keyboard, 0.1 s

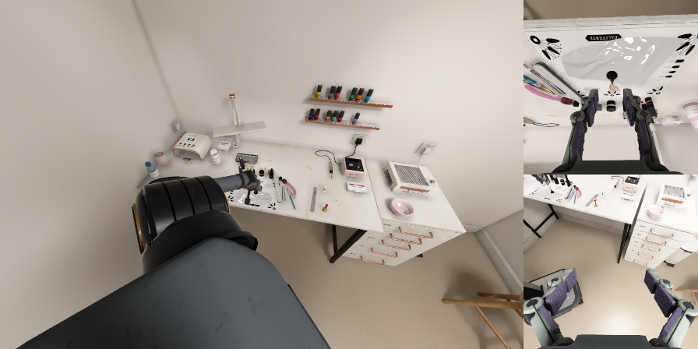R 531 581 -94, -10 62 78, 99 0 12, 106. L -39 764 581, 9 88 47, -98 -1 21, 42. Camera 1600, 0 75 67, 100 0 0

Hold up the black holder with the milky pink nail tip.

-
